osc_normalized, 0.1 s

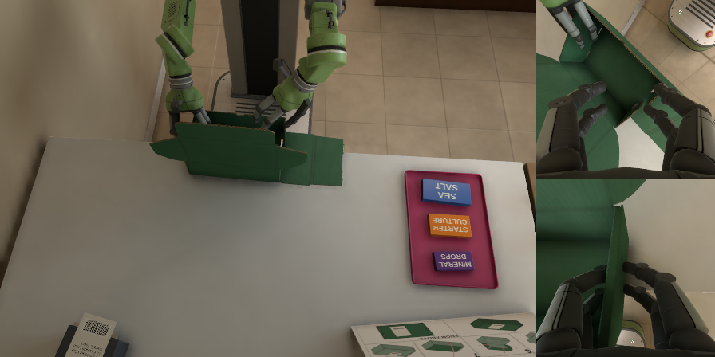R 552 -120 899, 59 12 -79, 8 -99 -9, 3, tips 19 -17 144, 18 2 144, -18 1 143, -18 -18 144. L 531 96 992, 13 -43 -89, -59 69 -42, 67, tips 18 47 147, 18 -35 146, -18 -35 147, -18 36 147. Base. Camera 1130 147 1932, -43 -5 -90, -9 100 -1

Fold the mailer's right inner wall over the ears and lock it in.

[0.000, 0.000, 0.000, 0.000, 0.000, 0.000, 1.00, 0.000, 0.000, 0.000, 0.000, 0.000, 0.000, 0.000, 0.000, 0.000, 0.000, 0.000, 0.000, 0.018, -0.063, 0.003, 0.053, -0.043, -0.084, 0.23, 0.000, -0.018, 0.000, 0.000, 0.010, 0.000, 0.000, 0.010, 0.000, 0.000, -0.016, 0.000, 0.000, 0.000, 0.000]
